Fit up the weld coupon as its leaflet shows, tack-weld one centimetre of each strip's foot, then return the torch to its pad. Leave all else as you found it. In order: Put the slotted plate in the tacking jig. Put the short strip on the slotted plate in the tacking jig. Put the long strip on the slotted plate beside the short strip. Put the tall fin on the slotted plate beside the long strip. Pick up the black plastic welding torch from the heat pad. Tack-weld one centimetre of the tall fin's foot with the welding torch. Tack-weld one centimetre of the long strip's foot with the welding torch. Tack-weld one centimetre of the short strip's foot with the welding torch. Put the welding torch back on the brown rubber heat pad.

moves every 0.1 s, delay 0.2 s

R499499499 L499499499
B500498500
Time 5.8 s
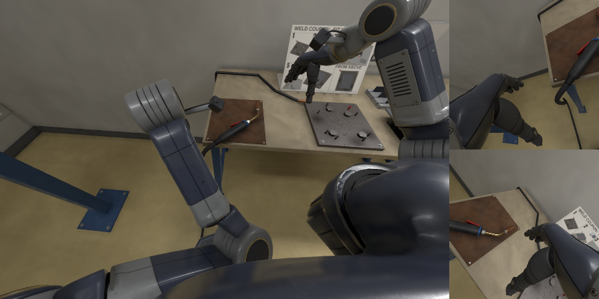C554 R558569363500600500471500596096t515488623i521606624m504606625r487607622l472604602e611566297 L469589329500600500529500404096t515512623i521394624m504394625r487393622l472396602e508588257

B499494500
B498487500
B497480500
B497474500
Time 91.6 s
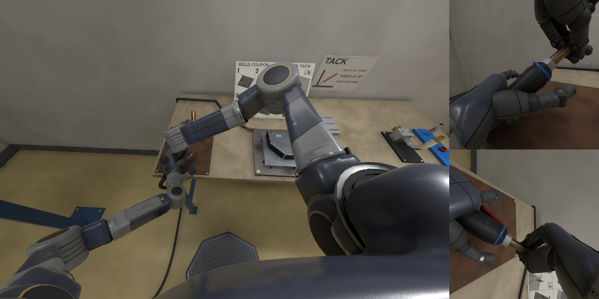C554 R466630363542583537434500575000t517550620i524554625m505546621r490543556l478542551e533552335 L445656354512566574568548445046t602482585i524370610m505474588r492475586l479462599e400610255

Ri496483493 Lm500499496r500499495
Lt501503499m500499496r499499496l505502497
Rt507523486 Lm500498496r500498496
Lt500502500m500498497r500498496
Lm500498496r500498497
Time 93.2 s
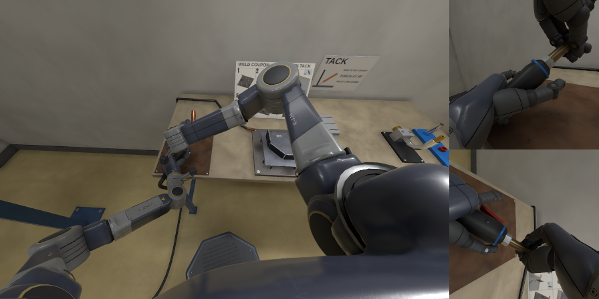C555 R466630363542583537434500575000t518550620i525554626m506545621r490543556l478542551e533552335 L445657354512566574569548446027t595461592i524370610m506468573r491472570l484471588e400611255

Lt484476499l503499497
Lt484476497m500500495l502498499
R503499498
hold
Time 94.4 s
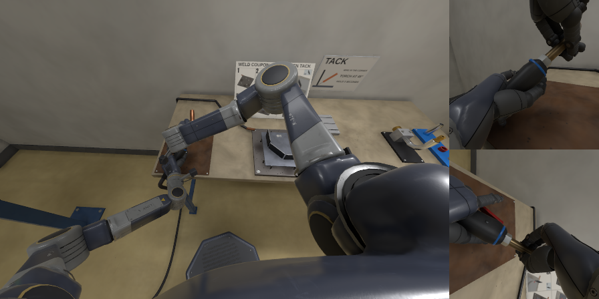C555 R465629363542582538434500575000t518550620i525555626m506546621r490543556l478542551e532552334 L445656353512566574567550445004t576438596i524370610m505467573r491471570l482472581e400610255

Lt494493498
Rt507522486i495483493 Lt495494499l502501498
R503500498t507518489i496487495m499493497 Lt495494499l502501497
Rt502506496i499496499m500497499 Lt494492498l501501497
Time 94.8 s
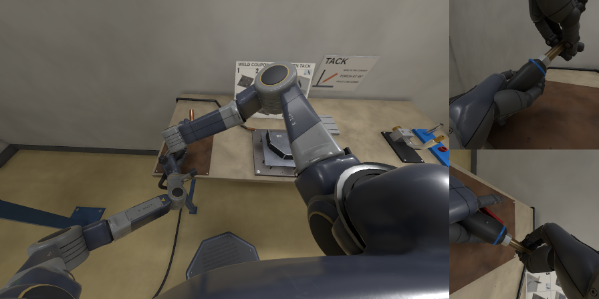C555 R465629363543582538433500575000t518550620i525555626m506546621r490543556l478542551e531552334 L445656353513566574567550445003t573436596i524370610m505467573r491471570l481472581e400610255

Rt499498499i501502501m500501500 Lt493491498l501501497
Rt498496500i500503501m499502500 L498498499499498499500t492489497
Rt498495500i500504500m500503500
Rt498494500i500503499m500504500
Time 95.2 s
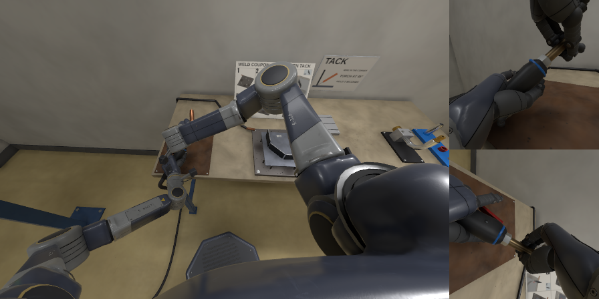C555 R465629363543582538434500575000t519549620i526557627m506546622r490543556l478542551e532552334 L445656353513566574568549445003t571437598i524370610m505467573r491471570l480473579e400610255

R502499498t497483503i499511499m501515502r500500503l500499501
Rt496473504i498518498m500521501r500497507l501498505
Rt497468504i498521499m498534501r500498504l500498504
Rt498476502i499516499m498530499r500498505l500500504 Lt495495498
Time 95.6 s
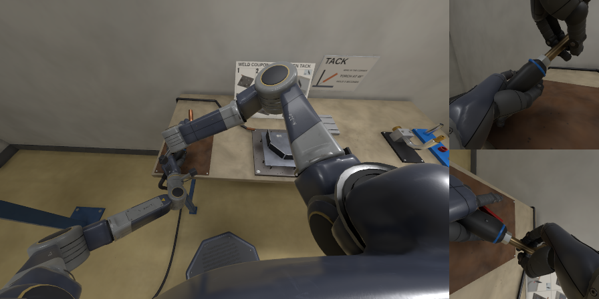C555 R465629363543582538434500575002t517542620i526563626m507554623r490543556l478542551e532552334 L445657353512566575568549446001t568435598i524370610m505467573r491471570l480473578e400610255

Rm498521500r500499504l500499504 Lt497498500l501500498
Rm500503501r500499504l501499504 Lt498500500l500501497
Rm501495502r500500502 Lt498499500
Rt501500501i499499500m501493501r500500501
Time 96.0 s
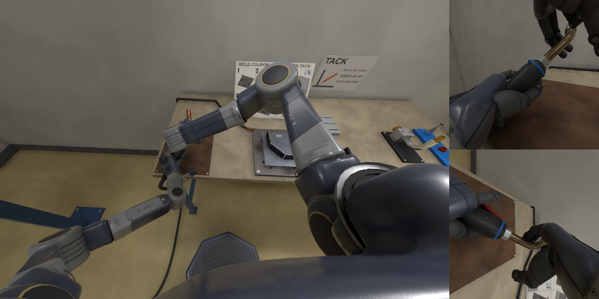C555 R466629363543582538434500575062t514511624i524584625m505590623r490540563l478540556e532552334 L445657353512566575569549446001t566434598i524370610m505467573r491472570l480474578e400611255

Lt497497499l500500498
R501499499499501501500e506515502
Re510528502
Re511533501
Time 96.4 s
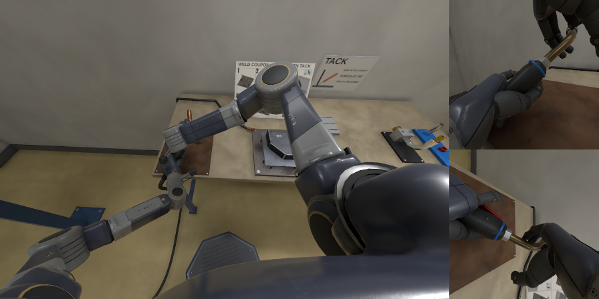C555 R465629363543582538434500575060t515509624i524584625m506585625r490540566l479539559e532552334 L445657353512566575569549446002t565436600i524370610m505467574r491472570l479474576e400611255

Re510535499
Re509535497
Re507533495
Re505533493
